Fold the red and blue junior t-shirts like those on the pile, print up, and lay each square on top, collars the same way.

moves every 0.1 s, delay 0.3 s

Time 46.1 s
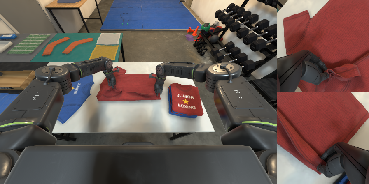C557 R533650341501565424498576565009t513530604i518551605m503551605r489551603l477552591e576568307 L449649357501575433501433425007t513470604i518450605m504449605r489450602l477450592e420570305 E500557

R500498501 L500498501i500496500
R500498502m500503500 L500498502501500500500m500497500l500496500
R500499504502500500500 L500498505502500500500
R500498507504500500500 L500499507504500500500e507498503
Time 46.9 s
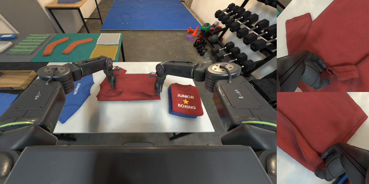C557 R533649343501567425498575566024t513521604i518557605m503557605r489558603l477560591e576567307 L449648360501576435501435424024t512479604i518442605m503442605r489442602l477440592e422569306 E500557

R500497514510500500500 L500497514509500500500
R500497515511500500500 L500497514510500500500
R500496515512500500500e501494501 L500497514511500500500
R500496514512500500500e501492501 L499496514512500500500
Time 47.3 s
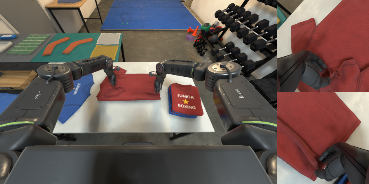C557 R533649348501573431498569573024t513521604i518557605m503558605r489558603l477560591e576567307 L449648364501582442501442418024t512479604i518442605m503442605r489442602l477440592e422569306 E500557

R500495514513500500500t500498500i500502500m500502500r500501500l500502500 L500495514512500500500t500502500i500499500m500499500r500499500l500498500
R500493513513500500500 L500493513513500500500
R500491513514500500500t500498500i500502500m500502500r500502500l500502500 L500492513513500500500t500503500i500497500m500497500r500497500l500497500
R500489512515500501500t500498500i500502500m500502500r500503500l500502500 L500490512513500500500
